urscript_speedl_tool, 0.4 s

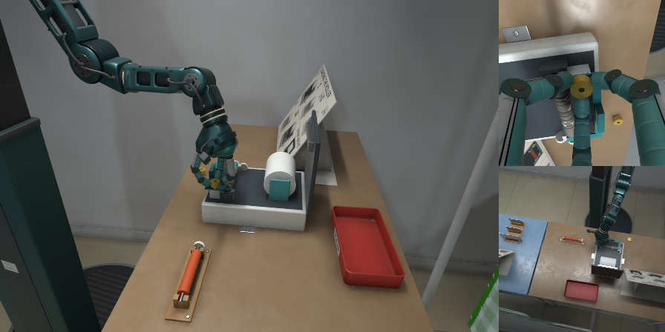R -74 463 729, -8 99 7, -73 -10 67, 24, tips 0 -20 152, 17 10 152, -18 10 152. Base. Camera 1353, 1 50 87, 100 -2 0

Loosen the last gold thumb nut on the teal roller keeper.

speedl(in_tool([0.001, 0.001, -0.002, -0.04, -0.22, 1.95]), a=5)
rq_move(204)
set_thumb([0.000, -0.006, 0.001])
set_index([0.007, 0.005, 0.001])
set_middle([-0.007, 0.005, 0.000])
set_base([0.000, 0.000, 0.000])
